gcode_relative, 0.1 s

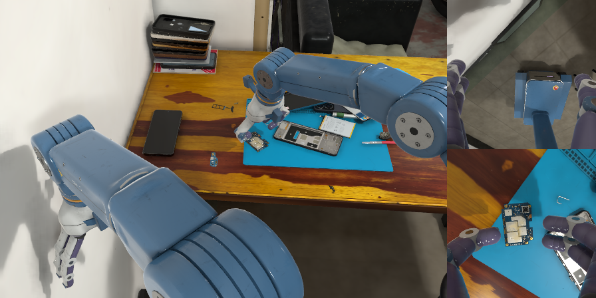R 779 -241 796, 28 -10 -95, -8 -99 8, 45, tips 0 -32 130, 12 30 130, -12 30 130. L 659 225 896, 0 0 -100, 0 -100 0, 126, tips 0 75 145, 12 -74 147, -12 -74 147. Camera 220 331 1533, 54 -45 -71, -65 -76 -1

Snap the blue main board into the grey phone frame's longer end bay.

T1 G91 G1 X-0.4 Y-0.2 Z-2.3 A-0.2 B-0.1 C0.0 S45.2
T2 G91 G1 X0.1 Y-0.1 Z-2.3
